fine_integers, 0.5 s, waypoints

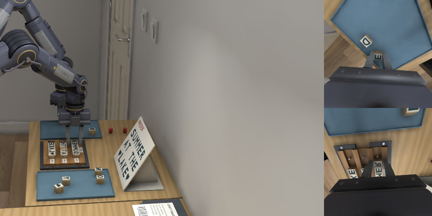R 470 160 31, 0 0 -100, 99 17 0, 33. L 403 376 26, 0 0 -100, -56 -83 0, 23. Base. Camera 644 -1494 796, 8 93 -35, 100 -6 8
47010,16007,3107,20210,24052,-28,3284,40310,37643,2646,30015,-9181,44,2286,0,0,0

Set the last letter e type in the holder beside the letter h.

46992,13842,6240,22382,22045,-64,3284,40534,36118,6427,30705,-6736,25,0,10,-1,-2
